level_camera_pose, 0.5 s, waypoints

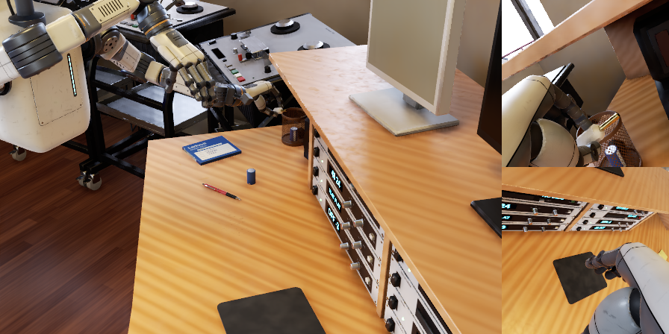R -138 517 1234, 0 100 0, 83 0 -55, 96, tips 15 -12 123, 21 106 124, 4 106 125, -13 107 122, -28 104 102. L 64 780 1725, 55 80 24, -56 57 -60, 5, tips 15 -33 124, 16 -61 125, 7 -45 63, -10 -43 55, -22 -42 51. Camera 916, -1 49 87, 100 2 0
R466629558500600500583500445096t500500500i500500500m500500500r500500500l500500500 L516695681555580524444557440005t500500500i500500500m500500500r500500500l500500500

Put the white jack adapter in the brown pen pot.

L528700694558582498437542434000t501488496i501511496m500500501
